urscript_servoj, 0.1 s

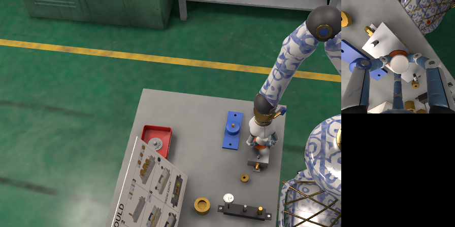R joints 33 36 33 134 -53 24 -60, 381 -18 55, -1 0 -100, -28 96 0, 32, tips 0 -24 146, 25 14 146, -18 9 145. Torso joints 582. Base. Camera 417 793 1558, 17 -50 -85, -98 -19 -9
servoj([0.5695, 0.6320, 0.5728, 2.3398, -0.9281, 0.4156, -1.0516])
rq_move(197)
set_thumb([0.000, -0.024, 0.146])
set_index([0.025, 0.014, 0.146])
set_middle([-0.018, 0.009, 0.145])
set_torso([0.582])
set_base([0.000, 0.000, 0.0000])

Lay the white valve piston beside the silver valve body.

servoj([0.5818, 0.6235, 0.5882, 2.3414, -0.9143, 0.4255, -1.0645])
rq_move(188)
set_thumb([0.000, -0.027, 0.146])
set_index([0.027, 0.016, 0.146])
set_middle([-0.021, 0.011, 0.145])
